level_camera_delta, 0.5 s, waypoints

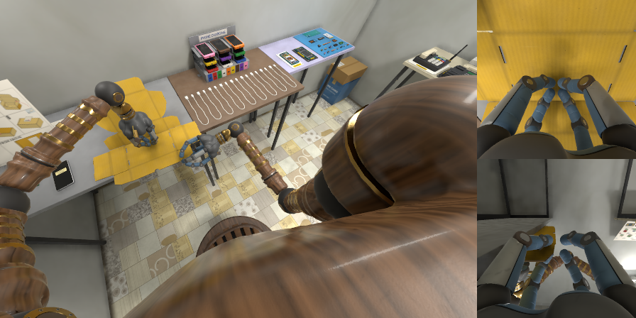R -255 674 375, -86 21 -47, 21 -69 -69, 28, tips 0 -24 179, 24 0 179, 0 24 179, -24 0 179. L -447 656 469, 0 100 1, -31 0 -95, 15, tips 0 17 179, 17 1 179, 1 -17 179, -17 0 179. Base. Head -26 61. Camera 1498, 0 87 49, 100 0 0

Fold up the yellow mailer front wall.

R455479484478504488501t500500500i500500500m500501500r500500500 L500513500500500500508t500505502i505499502m500498502r498499502 B500500500
